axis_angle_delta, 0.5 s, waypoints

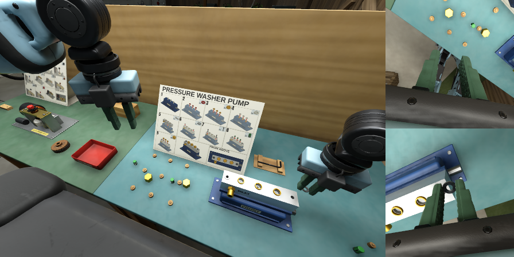R 431 -207 158, 1 0 -100, -19 -98 0, 17. L 351 276 314, 0 0 -100, 42 -91 0, 28. Base. Camera 155 28 546, 69 25 -68, 34 -94 0

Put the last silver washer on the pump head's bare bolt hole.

right position: -1.8 2.1 -0.8; rotation: 0.59 0.47 0.66 0.4; gripper: 0.8
left position: 0.0 0.0 0.1; rotation: -0.03 0.04 -1.00 0.5
base: 0.0 0.0 0.0
